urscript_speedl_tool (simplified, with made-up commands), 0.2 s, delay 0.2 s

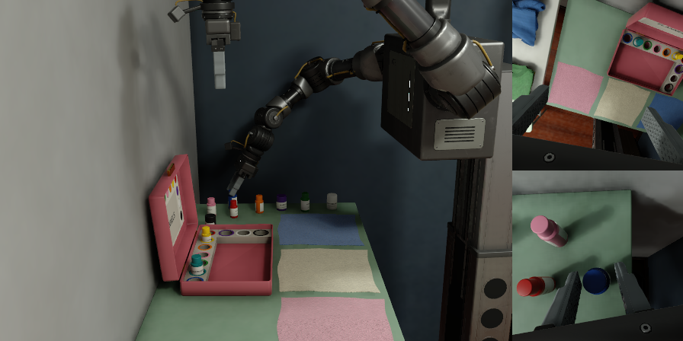R -101 656 1891, -50 86 -10, -19 0 98, 40. L -79 166 1188, 0 100 0, -6 0 100, 110. Camera 723, -1 30 96, 100 2 0

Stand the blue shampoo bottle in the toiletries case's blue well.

right: speedl(in_tool([-0.004, -0.005, -0.003, 0.00, 0.00, 0.00]), a=5)
right: rq_move(161)
left: speedl(in_tool([0.000, 0.000, 0.000, 0.00, 0.00, 0.00]), a=5)
left: rq_move(0)
